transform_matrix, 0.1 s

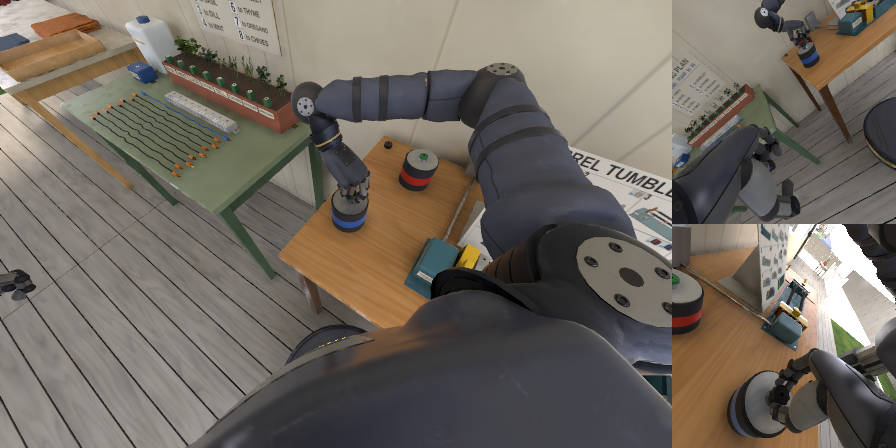R 426 -221 966, 0 0 -100, -91 -41 0, 22, tips 15 26 124, 24 63 126, 5 62 125, -10 43 56, -22 42 51. L 389 401 1040, 0 0 -100, -50 86 0, 21, tips 17 -22 106, 17 -73 107, 6 -43 74, -10 -40 66, -22 -39 59. Base. Camera 112 -29 1407, 47 -22 -85, -43 -90 0
right matrix: 0.408 -0.913 -0.002 0.426 -0.913 -0.408 0.001 -0.221 -0.002 0.002 -1.000 0.966; gripper: 0.022; thumb: 0.015 0.026 0.124; index: 0.024 0.063 0.126; middle: 0.005 0.062 0.125; ring: -0.010 0.043 0.056; little: -0.022 0.042 0.051
left matrix: -0.864 -0.503 0.001 0.389 -0.503 0.864 0.000 0.401 -0.001 0.000 -1.000 1.040; gripper: 0.021; thumb: 0.017 -0.022 0.106; index: 0.017 -0.073 0.107; middle: 0.006 -0.043 0.074; ring: -0.010 -0.040 0.066; little: -0.022 -0.039 0.059
base: 0.000 0.000 0.000

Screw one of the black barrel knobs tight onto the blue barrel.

right matrix: 0.392 -0.920 -0.003 0.426 -0.920 -0.392 0.001 -0.221 -0.002 0.002 -1.000 0.963; gripper: 0.007; thumb: 0.017 0.047 0.118; index: 0.023 0.053 0.123; middle: 0.005 0.054 0.122; little: -0.021 0.041 0.052
left matrix: -0.864 -0.503 0.001 0.390 -0.503 0.864 0.000 0.401 -0.001 0.000 -1.000 1.040; gripper: 0.022; thumb: 0.016 -0.021 0.106; index: 0.017 -0.073 0.108; little: -0.021 -0.039 0.059
